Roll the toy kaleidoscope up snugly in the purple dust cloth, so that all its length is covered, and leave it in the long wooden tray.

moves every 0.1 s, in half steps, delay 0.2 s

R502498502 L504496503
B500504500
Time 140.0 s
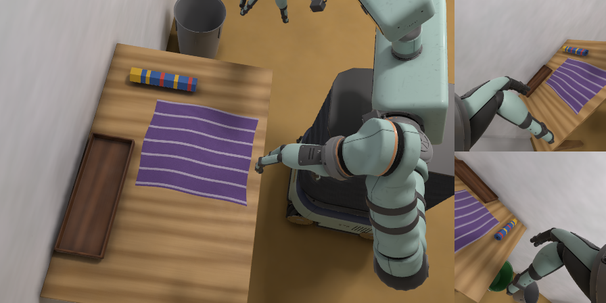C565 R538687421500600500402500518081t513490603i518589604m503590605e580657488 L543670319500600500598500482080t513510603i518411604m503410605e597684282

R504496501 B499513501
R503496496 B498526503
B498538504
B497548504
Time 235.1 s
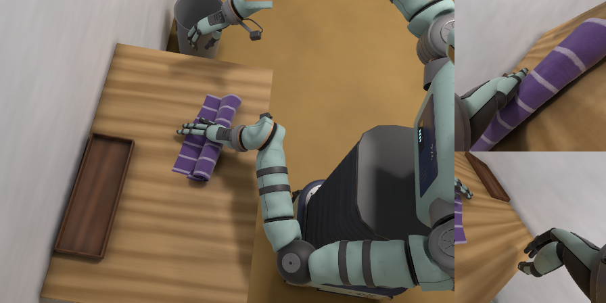C565 R502730429479598495404479480018t513524604i518555606m503555605e597668465 L510754369480598506595520476025t547414564i523380582m504371586e558720287

L484488497499500504500t501500500
L499466496
L509440496
L528434491500502498500t501499499
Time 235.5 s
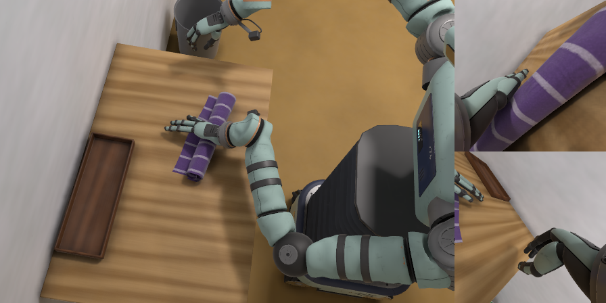C565 R502731429480598495404479480018t513524604i518555606m503555605e597668465 L503753371479598505595522476026t547414565i523380582m504371586e556717290

L552450485498504491500t499499498e497494485
L565466479497504485500e499502484
L567478478495506485500t498498499e505508485
L559488480494506487500t499499500e506510489
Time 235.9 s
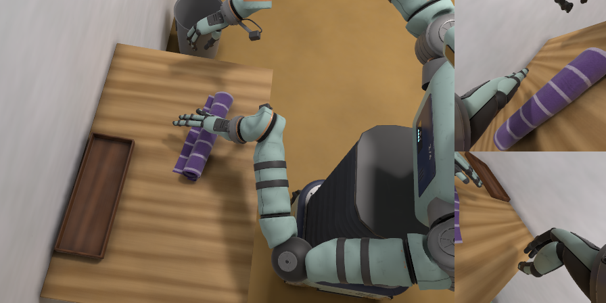C565 R502730429479598495404479480018t513524604i518555606m504555605e597667465 L509743369481598505595520474025t548414564i523380582m504371586e555715288

L545492486496502489500t499499500e505508495
L530494491t501500500
R502496498
L504498499500502498500t501500500
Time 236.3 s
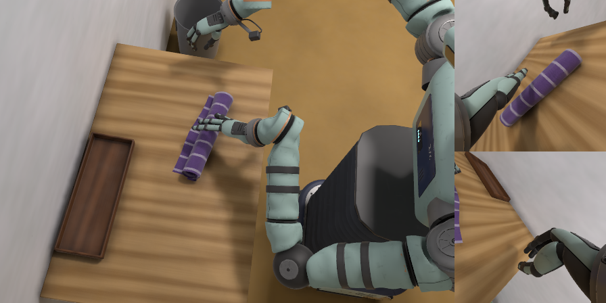C565 R502730429479598495404479480018t513524604i518555606m504555605e597668465 L522740365490599503595510471024t546413563i523380582m504371586e556717285

hold
hold
L492514501500498500500t499500500
L485532505
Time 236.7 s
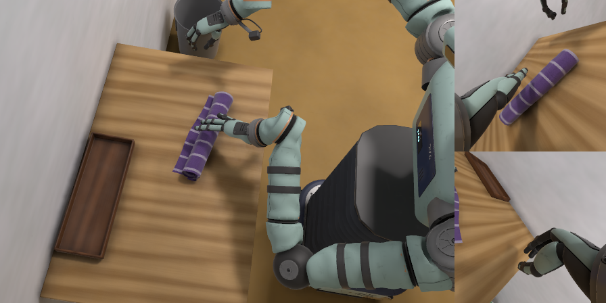C565 R502730429479598495404479480018t513524604i518555606m503555605e597667465 L523740365492600503595509470025t547413563i523380582m504371586e556718285

L484536507
L485534505
L492530501
L498524500
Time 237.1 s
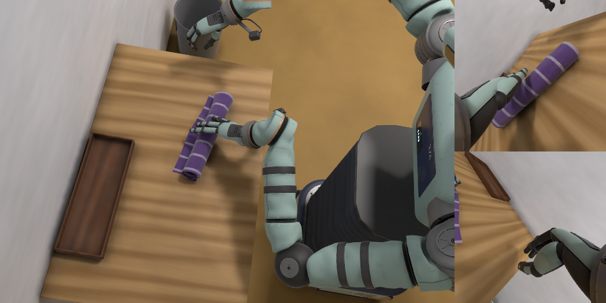C565 R502730429479598495404479480018t513524604i518555606m504555605e597667465 L520747367492600503595508471024t546413563i523380582m504371586e557719285

L500512498
L498506498t499500501
L481510505500500502500i499499500
L461514511499500504500t499501502
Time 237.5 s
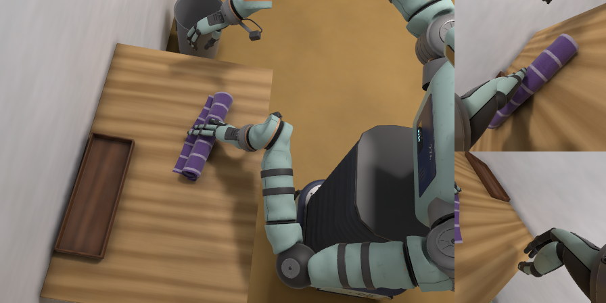C565 R502730429479598495404479480018t513524604i518555606m503555605e597667465 L519751367491600503595509471024t546412561i523380582m504371586e558720285

L448516515499500506500t500501503
L442520518501500506500t499502505e489480526
L440520517501500506500t500503505i500499499e489478528
L440520515501500506500t499502504
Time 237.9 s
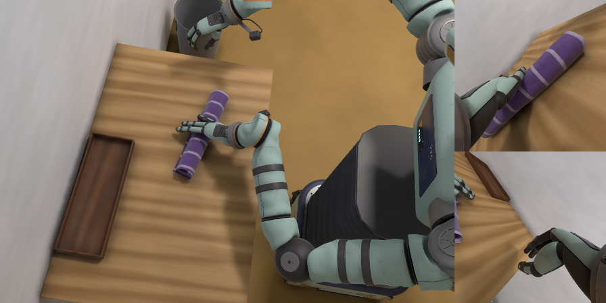C565 R502731429479598495404479480018t513524604i518555606m503555605e597668465 L509753370487599505595514471023t546411559i522379581m504371586e557719288

L438522515501500506500t498502505
L440516515501500508500
L445520512499498508500
L455514510501498506500t498500500
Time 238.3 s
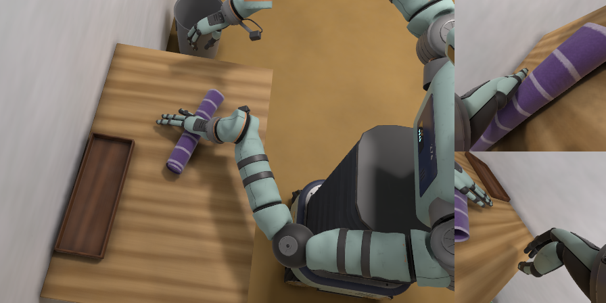C565 R502730429479598495404479480018t513524604i518555606m503555605e597668465 L496754375482598507594520471027t548414564i522378580m504371586e555714294

L477486504501500506500t499499499
L494456497
L507426495502502502500t501499498e484472487
L519412495500504498500e482464487
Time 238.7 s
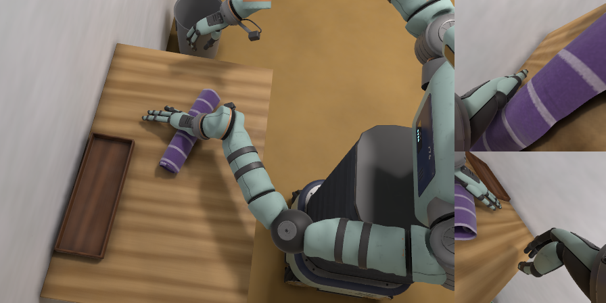C565 R502731429480598495404479480018t513524604i518555606m503555605e597668465 L488755377479598506593522472026t546414565i522378580m504371586e554711301

L534410494496508489500e482464487
L544414492493514480500
L540434491493514482500
L530452493494508487500
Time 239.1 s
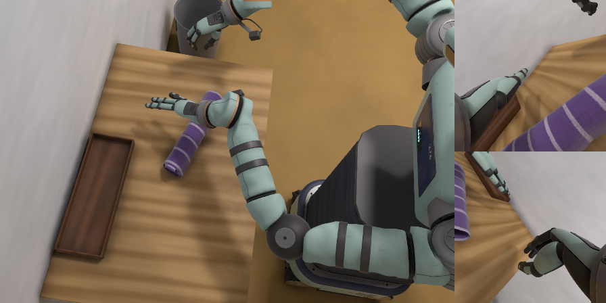C565 R502730429479598495404479480018t513524604i518555606m503555605e597667465 L493735376484598506593517467025t546413563i522378580m504371586e551704297

L515474495497504493500
L507490497
L502496498500500498500
hold
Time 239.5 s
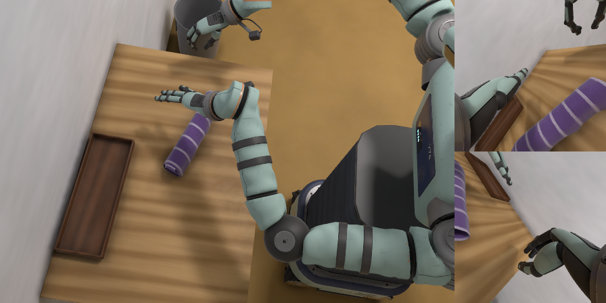C565 R502730429479598495404479480018t513524604i518555606m503555605e597667465 L498727375491600504592509461025t546413563i522378580m504371586e549700295

L502498498
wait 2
L503498496
hold
L501496496
hold
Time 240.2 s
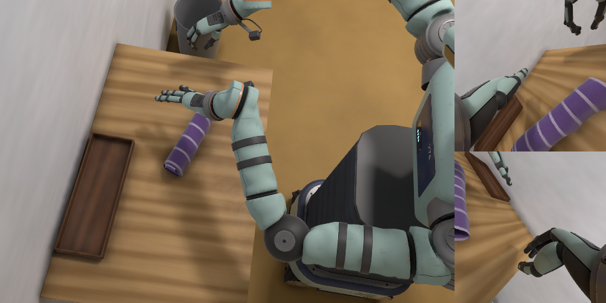C565 R502730429479598495404479480018t513524604i518555606m503555605e597667465 L498727375492600504592509461025t546413563i522378580m504371586e549700295

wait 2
Lt503501500i500501501
Lt516516509i499508509m500506505
Lt518540525i497517516m500515512
Lt500564537i496524519m500527516
Lt464577534i497523515m500527513
